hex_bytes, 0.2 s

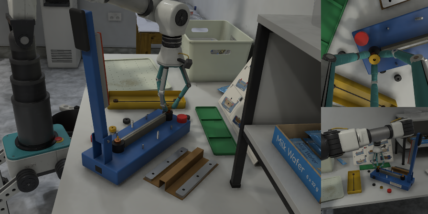R 45 484 958, 0 100 0, -99 0 -10, 24, tips 0 -18 199, 16 9 199, -16 9 199. Base. Camera 1282, 2 45 89, 100 -4 0

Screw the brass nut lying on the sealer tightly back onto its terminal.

800800800800800800F6980080E8007E87F38008097FE7FD800800800
